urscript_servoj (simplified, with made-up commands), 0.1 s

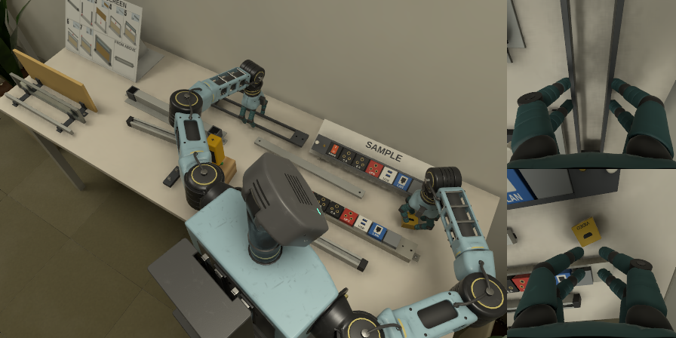R joints 84 31 -90 80 -94 87 -48, 537 -135 812, -1 0 -100, 14 -99 0, 20, tips 19 -18 131, 19 18 131, -19 18 131, -19 -18 131. L joints 83 69 -99 66 -86 74 13, 485 530 757, 0 0 -100, 96 28 0, 51, tips 19 33 130, 19 -34 131, -19 -34 131, -19 33 131. Torso joints 590. Base. Camera -145 -217 1902, 34 42 -84, 74 -67 -3
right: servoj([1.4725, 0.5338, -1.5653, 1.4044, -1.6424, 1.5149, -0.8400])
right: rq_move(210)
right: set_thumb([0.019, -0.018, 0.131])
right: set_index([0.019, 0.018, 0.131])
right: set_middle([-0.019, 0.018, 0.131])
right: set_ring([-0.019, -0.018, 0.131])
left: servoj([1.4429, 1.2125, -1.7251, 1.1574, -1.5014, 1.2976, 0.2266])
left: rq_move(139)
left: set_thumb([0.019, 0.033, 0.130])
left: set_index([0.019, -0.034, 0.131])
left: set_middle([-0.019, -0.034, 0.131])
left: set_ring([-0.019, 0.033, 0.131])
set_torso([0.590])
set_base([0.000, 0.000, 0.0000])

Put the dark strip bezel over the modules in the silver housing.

right: servoj([1.4735, 0.5039, -1.5579, 1.1641, -1.6338, 1.5068, -1.0504])
right: rq_move(209)
left: servoj([1.5673, 1.2584, -1.6716, 1.2216, -1.5362, 1.4698, 0.2490])
left: rq_move(173)
left: set_thumb([0.019, 0.003, 0.121])
left: set_index([0.019, 0.011, 0.112])
left: set_middle([-0.019, 0.011, 0.112])
left: set_ring([-0.019, -0.011, 0.112])
set_base([0.000, 0.000, 0.0001])
